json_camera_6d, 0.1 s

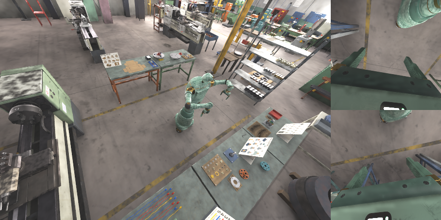R 576 65 1646, -11 62 78, 84 -37 41, 110. L 990 -226 1874, -10 62 78, -53 -70 48, 110. Base. Camera 1541, 10 -61 -78
{"right": {"position": [0.576, 0.065, 1.646], "rotation": [-0.537, -0.696, 0.476, 0.836, -0.368, 0.406], "gripper": 0.110}, "left": {"position": [0.990, -0.226, 1.874], "rotation": [-0.842, 0.363, -0.398, -0.529, -0.697, 0.484], "gripper": 0.110}, "base": [0.000, 0.000, 0.000]}

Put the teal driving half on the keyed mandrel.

{"right": {"position": [0.575, 0.064, 1.647], "rotation": [-0.538, -0.696, 0.476, 0.836, -0.368, 0.406], "gripper": 0.110}, "left": {"position": [0.990, -0.226, 1.874], "rotation": [-0.842, 0.364, -0.398, -0.530, -0.696, 0.484], "gripper": 0.110}, "base": [0.006, 0.003, -0.005]}
